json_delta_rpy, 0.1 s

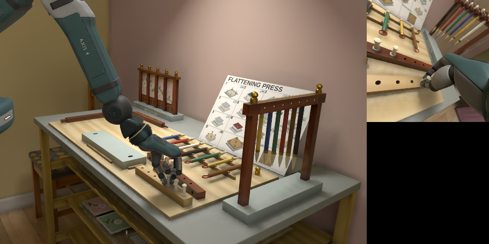R 626 15 52, 10 0 -99, 99 0 10, 0, tips 15 37 124, 16 56 126, 6 44 73. Base. Camera 654 -841 462, 1 96 -28, 100 1 5

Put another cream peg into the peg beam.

{"arm": {"middle": {"middle_x": 0.0, "middle_y": 0.1, "middle_z": -1.1}}}
